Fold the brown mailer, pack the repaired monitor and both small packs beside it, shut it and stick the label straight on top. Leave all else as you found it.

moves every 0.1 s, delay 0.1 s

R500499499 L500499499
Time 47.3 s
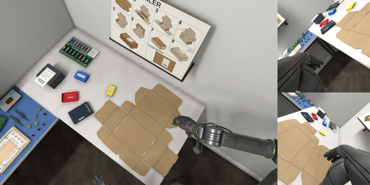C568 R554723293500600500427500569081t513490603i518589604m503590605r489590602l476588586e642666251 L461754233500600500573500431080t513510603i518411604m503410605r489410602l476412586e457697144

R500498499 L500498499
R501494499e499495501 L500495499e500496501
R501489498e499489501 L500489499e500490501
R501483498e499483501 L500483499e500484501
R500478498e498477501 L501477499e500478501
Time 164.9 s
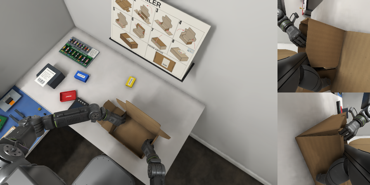C568 R519771280539579548421502561005t512527605i518544606m503545605r490545602l476544592e520714175 L477771319541580544430496572000t513467604i517455605m504456605r489456602l476458592e378712294

Lt501494498i500503499m500502499
Lt501500500i500501500m500501500r500501500l500501500
Lt500501500i500499500m500499500r500499500l500499500
Lt500501500i500498500m500498500r500498500l500498500
Lt500501500i500497500m500497500r500497500
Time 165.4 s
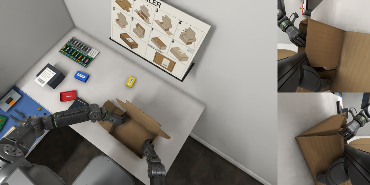C568 R519771280539579548421502561005t511527605i518544606m503545605r490545602l476544592e520714175 L476772319541580544430496571001t513469605i517455605m504455605r489456602l476457593e378712294

Lt500502500i500496500m500497500r500497500l500496500
Lt500505500i500494500m500494500r500493500l500492500
Lt500504500r500493500l500490500
hold
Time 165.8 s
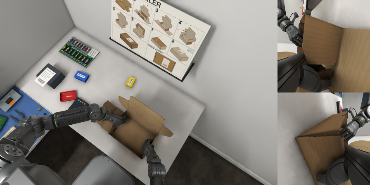C568 R519771280539579548421502561005t511527605i518544605m503545605r490545602l476544592e520714175 L476772319540581543430497571009t513472605i517450605m504450605r489451602l476451592e378712294

Lm499498500l501495499
hold
hold
L499498499503497498500
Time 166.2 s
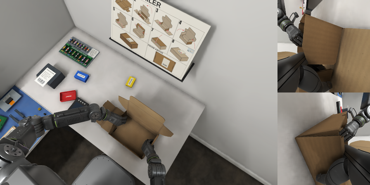C568 R519771280539579548421502561005t511527605i518544605m503545605r490545602l476544592e520714175 L476772319540581543430497571013t513474605i517448605m503448605r489447602l477445592e378712294

L497493497508492494500
L496489496512488490500
L495486495515486487500
L496487496514488489500
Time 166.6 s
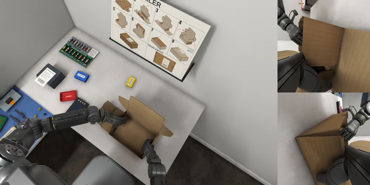C568 R519771280539579548421502561005t511527605i518544605m503545605r490545602l476544592e520714175 L476770319541574553424496565013t513474605i517448605m503447605r489447602l477445591e373715287

L497491497509492493500
R500505499 L498495498505496497500
hold
L500500500
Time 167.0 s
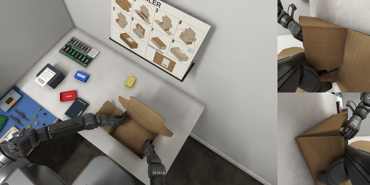C568 R519771280539579548421502561005t511527605i518544605m503545605r490545602l476544592e520714175 L475766318542564564418496557013t513474605i517448605m503447605r489447602l477445591e371717280

Rt503513496m500499500l499499500
Lt500498500i500502500m500502500r500502500l500502500
L501502499500499500500t500494499i500503499m500501500
Rl501498499 L502504500500498500500t500497500i500502500m500502500r500503500
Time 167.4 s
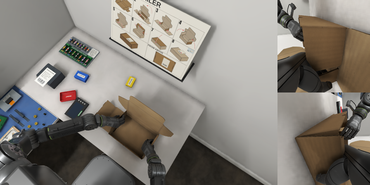C568 R519771280539579548421502561005t511527605i518544605m503545605r490545602l475544592e520714175 L475767318542564564418496557010t513472605i517449605m503449605r489448602l477446591e371717280

L504507502t500497499i500502500r500503500l500503500
L506509505t501492497i500505499m500502499r500506500l500506500
L506508504t500496500i501504500m500504500l500504500
Lt500500501i501504500m500504500l500504500
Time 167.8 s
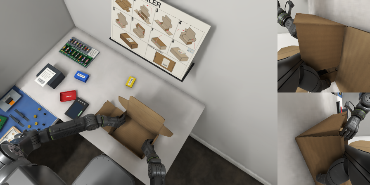C568 R519771280539579548421502561005t511527605i518544605m503545605r490545602l476543592e520714175 L476769319541564565417496556002t513467603i517453605m503451605r489452603l477451592e374718280

Lt500505501i500500501m500504501r500501499l500504500
Li500498500m500505500l500504500
Lt500502500m500505500l500504500
L500500500t501489497i500506498m500502499r501502499l500504500
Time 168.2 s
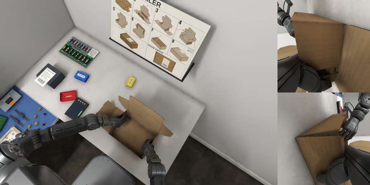C568 R519771280539579548421502561005t511527605i518544605m503545605r490545602l476543592e520714175 L476770320541564565417496556005t513472605i518453605m503455606r489453602l477455592e374718280

Lt503475490i499513495m501503497r501503499
Lt504466483i498518492m501506495r501504499l500501499
Lm501509494l501503499
Lm500509495r500504498l501504499
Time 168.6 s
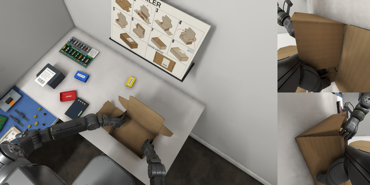C568 R519771280539579548421502561005t511527605i518544605m503545605r490545602l476543592e520714175 L476769319541564565417496556000t513467604i519458604m504455605r490454602l477455592e374718280

Lt504471484r500505498l501503499
Ll501504499
L499502500497499501500
L498503499494499503500
L498505499492499505500
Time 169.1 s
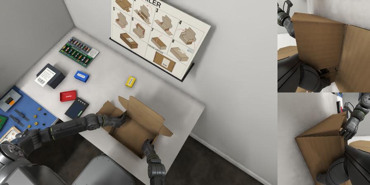C568 R519771280539579548421502561005t511527605i518544605m503545605r490545602l476543592e520714175 L477770319540565564417496556000t513467604i519458604m502455604r489454602l477456592e374718281

Rt504513496m501498499l502499500 L497506498492500506500
L498506499493500505500
hold
L498505500
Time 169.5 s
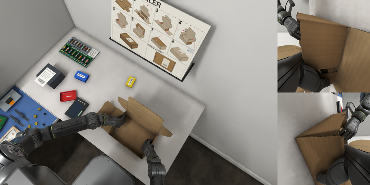C568 R519771280539579548421502561005t512527605i518544605m504545605r490545602l477544592e520714176 L476770319537571559418496556000t511467604i519458604m502455604r489455602l477456592e375718283

Lt507470484m502507497l501504498
hold
hold
R500502499 L499506500499499500500t508470484i497514493
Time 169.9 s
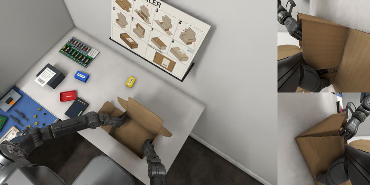C568 R519771280539579548421502561005t512527605i518544605m504545605r490545602l477544592e520714176 L476770318537572559418496557000t510467604i519458604m504456604r489455602l477456592e375718283

R500500499 L499508500500499499500
L498509500
L498509500501499499500t509470483m500506497
hold
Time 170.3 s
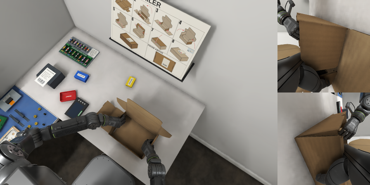C568 R519770280539579548421502561005t512527605i518544606m504545605r489545602l477544592e520714175 L476771318537571560418496556000t510467604i517458604m504456604r489455602l477456592e375718282

L499508501
Lt507470483r501503499l500502499
hold
hold
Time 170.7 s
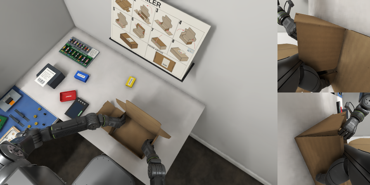C568 R519770280539579548420502561005t512527605i518544606m504545605r489545602l477544592e520714175 L476771318537571560417496556000t509467604i517458604m504456604r490454602l477456592e375718282

R500499499504500503500 L499507501498499501500
R501498499507499506500 L500506501496500502500
R501497499510499507500t502513496r500499500l499498499 L501506501495500503500
R501496499511499508500 L501506501495500503500e506501502
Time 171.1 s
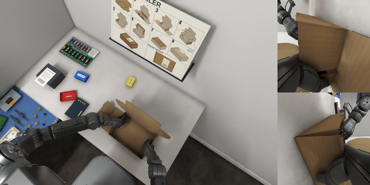C568 R519770280535578552420496560005t513526605i518544605m504545605r489545602l477544592e522712174 L476771318536573558418496556000t509467603i517458604m504456604r490454602l477455592e375718283

R502495499511500508500
R502495499511500509500t500514496i500497499m500499500l500497499e511491496
R502495499511500509500
R502495500511500508500
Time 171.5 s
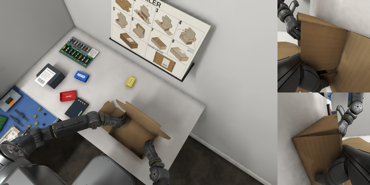C568 R519769280528575560421482559007t514524605i518542605m504544605r489545603l477546593e526710173 L476772318535575556418496557000t509467603i517458604m504456604r490454602l477455592e376718282

R501500500509500505500t499516495i499499499m500500499r501498499
R501505500t499516495
R500506499m500499499
R500506499503499501500i500501500
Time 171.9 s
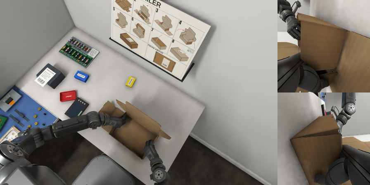C568 R519769280525573564423476559007t513523605i517542604m504544604r490546603l477548593e524711173 L476772318535575556418496557000t508467603i517458604m504455604r490454602l477455592e377718282

Rt501516496i500497499r500498499 L499505501
hold
hold
hold
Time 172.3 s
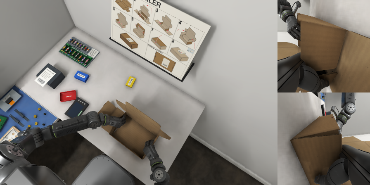C568 R519769280525573563422476558007t512523605i517541604m504544604r490546603l477548593e524711173 L476772318535575556418496557000t508467603i517458604m504455604r490454602l477455592e377718282

hold
R500508499
R499510498t501512497i500498499l500496499
R499511498504500502500t500504499i500499500r500499500l500499500
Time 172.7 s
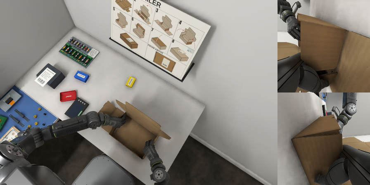C568 R520769280526573564421477558007t513523605i517541604m504544604r490546603l477548593e524711173 L476772318535575556418496557000t508467603i517458604m504455604r490454602l477454592e376718283

Rt500499500i500501500m500501500r500501500l500501500
Rt500498500i500501500m500502500r500502500l500502500
Rt500498500i500502500m500502500r500502500
Rt500497500i500502500m500503500r500503500l500503500
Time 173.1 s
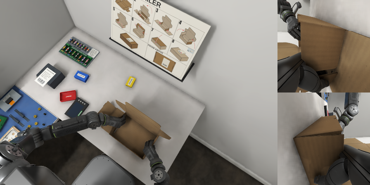C568 R520769279527572564421479557011t513521605i517543604m504546604r490547603l477550593e524711173 L476772317536575556418496557000t508467603i517458604m504455604r490453602l477454592e376718282

Rt500496499i500508500m500507500r500507500l500506499
Rt500495499i500513500m500511500r500509499l500510499
Rt500499499i500513501m500510501
Rt500501500r500506500
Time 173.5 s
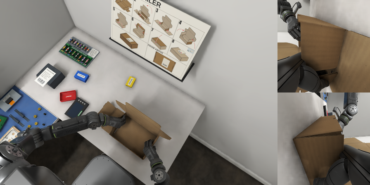C568 R520769279526572564421478557025t513517605i517554605m504555604r490556602l477558592e524711173 L476772317536575556418496557000t508467603i517458604m504455604r490453602l477454592e376718282

Rt500503500l500503499
Lt510470484i499514493m500508496l499503499
Ri501501500m499501500
hold
R498511501
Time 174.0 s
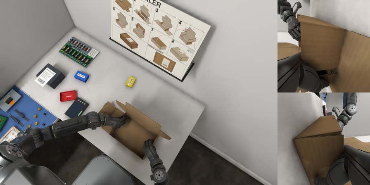C568 R520769279525573564422477557026t513520605i518558605m503558605r490559602l477561591e523711173 L476772317535575556418496557000t508467603i518458604m503455604r490453602l476454592e376718282

Rl499499500
hold
hold
R499510501500500500500t500502500i500498500m500498500r500498500l500498500
R500508501497500497500t500505499m500499500e507496505
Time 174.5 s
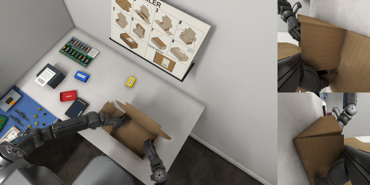C568 R520769279525572564421477557026t513520605i518559605m503559605r490559602l477561591e524711173 L476772317535575556418496557000t508467603i518458604m503455604r490453602l476454592e376718283

R501507502494501496500t500502500m500498500e516489508
R501505502494501496500t500504500i500498500e515490508 Lt508477489i499510495m501506497r500504499l500502500
R500503503494502496500t500499500i499500500 Lt503492497i500504498m500502499r500501500l500501500
R498501503494501495500 Lt500501500i500499500m500499500r500499500l500499500
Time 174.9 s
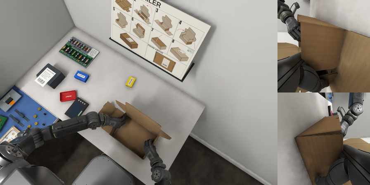C568 R521770279530577557420488559020t513524604i518556605m503557605r490557602l477559591e530707176 L476772317535575556418496557000t509467603i518458604m503455604r489453602l477454592e376718283

R498498503495498490500i500501500 Lt500501500i500498500m500498500r500499500l499498500
R500497502494499490500 L499501500499499501500t500501500i500497500m500497500r500498500l499497500
R501497501 L497486493t501501500i500497500m500497500r500497500l499496500
R501498499497500496500 L496470485t501505500i500493501m500494501r500494500l501496499
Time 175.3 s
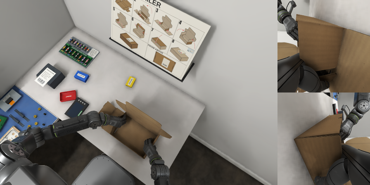C568 R521770280535579551419498559022t513522604i518557605m503556605r490557602l477559591e528709176 L476773318534576556418496556003t508470604i518456604m503453604r489451602l476451592e376718282

R501499499499500498500 L495458480t503506500i500491501m500494501r500494500l500492499
R500499499 L494453481500499499500t504498501i499498501m500502501r500503500l501501500
L488452493497498498500t504493499i499503500m501502500r500505500
L480455507492497496500t502498500i500501500r500502500l500502500e477486509
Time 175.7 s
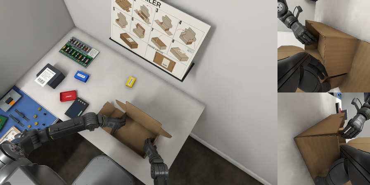C568 R521769280537579550419501559022t513522604i518557605m503556605r490557602l477559591e528709176 L474760313534576556417496556011t511473604i518450605m503449606r489448603l477447592e371717280

L469466521485494492500t501497499i500502499m500502499r500502500l500502500
L459480531479491489500t501488496i500506498m500504499
L453491536475489487500t500500501i500501500m500502500e459466519
L450497540473488486500t500498500i500501500e464468513
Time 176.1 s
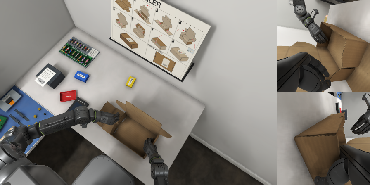C568 R521769280537579550419501559022t513522604i518557605m503556605r490557602l477559591e528709176 L465750319537582544414512549000t513464602i518454604m503453604r489451603l477450592e360709285

L449501541473487486500t501492497i499505498m500503499e473478503
L450505541473486485500t500503501i500499501m500499500
L455517536473486485500
L462531529473487485500m500498501
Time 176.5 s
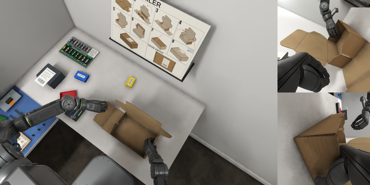C568 R521769280537579550419501559022t513522604i518557605m503556605r490557602l477559591e528709176 L449751331545586524412537529000t513465603i517454605m504454604r489452603l477450592e353705285

L472546520473487485500
L483552511474488486500
L492541504481491489500
L498524499
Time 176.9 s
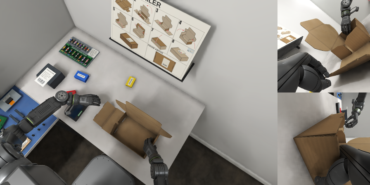C568 R521769280537579550419501559022t513522604i518557605m503556605r490557602l477559591e528709176 L440764338556583505417556503004t512469604i518453605m504452605r489452603l477450592e363713281

hold
hold
hold
hold
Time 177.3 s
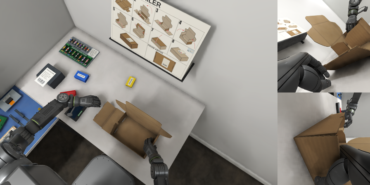C568 R521769280537578550419501559022t513522604i518557605m503556605r490557602l477559591e528709176 L440768338559581502419559497004t512469604i518453605m504452605r489452603l477450592e365714281

hold
R500500499
R501501499 L500499499
hold
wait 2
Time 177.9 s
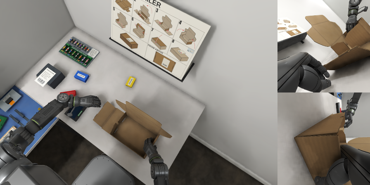C568 R522770280537578550419501559022t513522604i518557605m503556605r490557602l477559591e528709176 L440768338559581502419559497004t512469604i518453605m504452605r489452603l477450592e365714281

R501500500t500502500i500497500m500497500r500497500l500497500 L507509491497499496500
R501500501500499500500t500504500i500495500m500495500r500495500l500495500 L515518484495498493500
R502501502500498500500i500495500r500495500l500495500 L524520478495499492500
R502501502t500504500i500495500m500496500r500496500l500495500 L528514477497499494500
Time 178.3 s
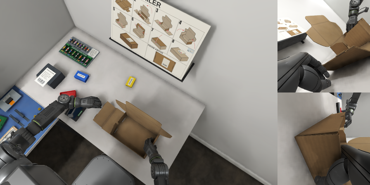C568 R522770280537579550419501558017t513524604i518554605m503553605r490554602l477556591e528708177 L443772335563578500422562494004t512469604i518453605m504452605r489452603l477450592e370717278

Rt500503500l500497500 L527508479
Rt500502500i500499500m501500500r500496500l500496500 L524504482e508506492
Rt501508497i500496498m500499499r500495500l500496500 L518502486
Rt501515494i499493497m500497498r500496500 L512500490t500504501i500498500m500499500r500499500l500499500
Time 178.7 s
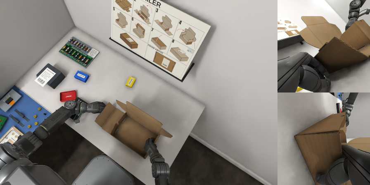C568 R522770281536579550418501557012t513526604i518550605m503551605r490549602l477551591e529708178 L451774329566575499425565493001t512467604i518453605m504452605r489452603l477450592e373720275

L507492494
Rt501514495i500494498m500497499r500496498 L505484495t500507501i500496500m500497500r500497500l500498500
Rt502516494i500494497 L504477495502501500500t500509500i500491500m500495500r500495500l500495500
Ri500492497m500497499l500498500 L504475493504502499500t500503500i500493501m500498500r500498500l500498500
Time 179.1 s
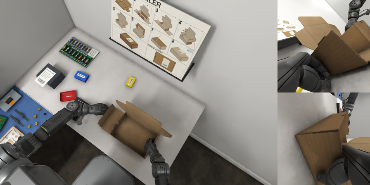C568 R523770281536579550418502557006t513529603i517547604m503548604r489547602l477548591e529708178 L454772327565576499424565493007t512472605i517453604m504451605r489450602l477449592e371719274

Ri499493498 L506475491507503499500t500505500i500486501m500494500r500494500l500494500
Rt501515495i500495499m500498500r501498499 L509476489510503498500t500502500i501488501m500497500r500497500l500497500
Rt501514495 L514478487513504497500t500507500i501482500m500492500r500492500l500492500
Rt501512496i500497499m501500500 L517480486515505496500t500502500i501488501m500498500r500498500l500498500
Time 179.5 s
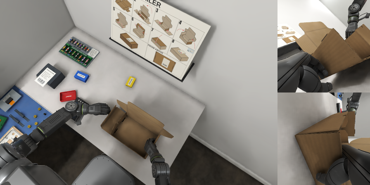C568 R523770281536579550418502557005t513529603i517546604m503547604r490546602l477547591e529708178 L456764324566575503425566500019t512477605i517445604m503445605r489445603l477443592e367718272

Rt500509497i500498499r500499500 L521483484515507495500t500506500i501485500m500493500r500493500l500493500
Rt500506498i500499499 L522486483514507494500t500509500i501484500m500491500r500491500l500491500e508504495
Rt500505499i500499500m500500501 L517491487510505495500i501485500
L510495493
